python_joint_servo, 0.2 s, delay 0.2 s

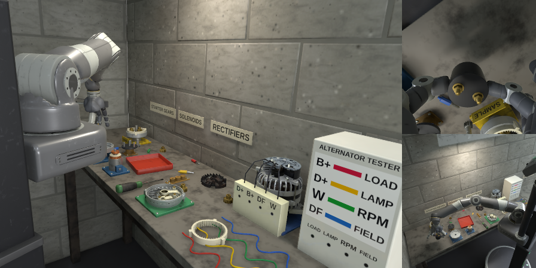R joints -28 75 45 48 -72 77 6, 614 542 89, 9 6 -99, 81 58 11, 47, tips 0 -38 163, 30 98 175, 0 33 160, -30 98 175. Torso joints 833. Base. Camera -317 -646 472, 82 51 -26, 53 -84 5
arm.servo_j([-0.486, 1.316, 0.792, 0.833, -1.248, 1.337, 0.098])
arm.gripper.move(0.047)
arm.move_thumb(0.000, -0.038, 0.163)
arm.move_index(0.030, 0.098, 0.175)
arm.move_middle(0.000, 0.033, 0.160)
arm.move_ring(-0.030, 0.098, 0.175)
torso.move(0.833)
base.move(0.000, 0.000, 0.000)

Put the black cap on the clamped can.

arm.servo_j([-0.291, 1.117, 0.833, 1.263, -1.232, 1.202, 0.272])
arm.gripper.move(0.032)
arm.move_thumb(0.000, -0.021, 0.157)
arm.move_index(0.030, 0.094, 0.176)
arm.move_middle(0.000, 0.011, 0.151)
arm.move_ring(-0.030, 0.094, 0.176)
